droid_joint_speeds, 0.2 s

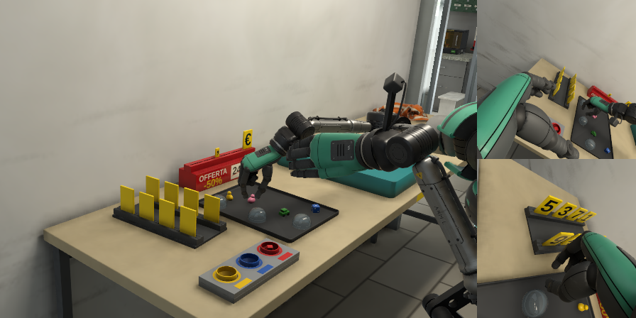R joints 78 63 -65 102 59 -64 27, 600 -286 947, 9 -10 -99, 98 20 6, 8, tips 15 31 124, 15 63 126, 7 44 74, -10 40 66, -22 39 60. L joints 60 36 -13 110 83 -77 65, 512 88 1190, -13 -89 -43, -99 11 5, 96, tips 15 12 123, 21 -106 124, 4 -106 125, -13 -107 122, -28 -104 102. Torso joints 221. Base. Camera 748 994 1480, -8 -94 -32, -100 7 5

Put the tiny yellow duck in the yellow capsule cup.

[0.02, 0.11, -0.07, -0.11, -0.26, 0.05, -0.64, 0.92, 0.000, 0.000, 0.000, 0.000, 0.000, 0.000, 0.000, 0.000, 0.000, 0.000, 0.000, 0.000, 0.000, 0.000, 0.000, 0.00, 0.00, 0.00, 0.00, 0.00, 0.00, 0.00, 0.00, 0.000, 0.000, 0.000, 0.000, 0.000, 0.000, 0.000, 0.000, 0.000, 0.000, 0.000, 0.000, 0.000, 0.000, 0.000, 0.000, 0.000, 0.000, 0.00]
